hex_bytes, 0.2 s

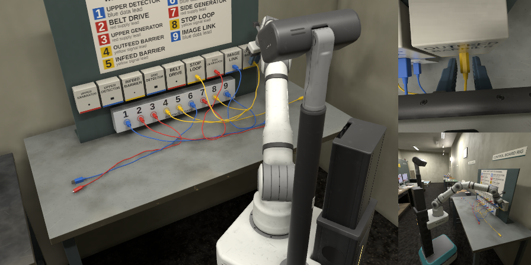R 207 737 1718, -23 86 45, 89 0 45, 24. Base. Camera 936, -3 54 84, 100 6 0

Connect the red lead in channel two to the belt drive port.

7D17FD6FE800800800C85800800800
